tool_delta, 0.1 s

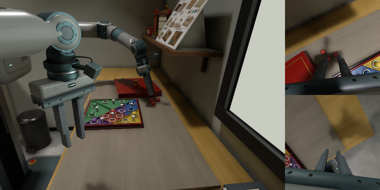R -169 278 342, 0 100 0, -55 0 -84, 31. L 67 359 868, 33 94 -9, -21 -2 -98, 36. Base. Camera 1247, 2 40 92, 100 -4 0

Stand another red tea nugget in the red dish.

R500500500 L528460519507501486500 B500500500
